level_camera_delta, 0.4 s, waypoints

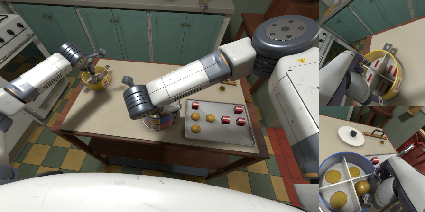R 21 471 298, -2 99 11, 79 -5 61, 23, tips 15 21 124, 15 73 126, 7 44 73, -10 40 63, -22 40 56. L -343 512 545, 0 100 0, 38 0 -93, 60, tips 15 4 125, 15 -98 126, 6 -43 74, -10 -40 66, -21 -39 59. Base. Head 7 56. Camera 605, 0 83 56, 100 0 0

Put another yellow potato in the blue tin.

R500486498500500500501t500500500i500499500m500500501r500500504l500500503 L499500500500501500499t501499500i500500500m500500499r500500500l500500500 B500500500 E501500
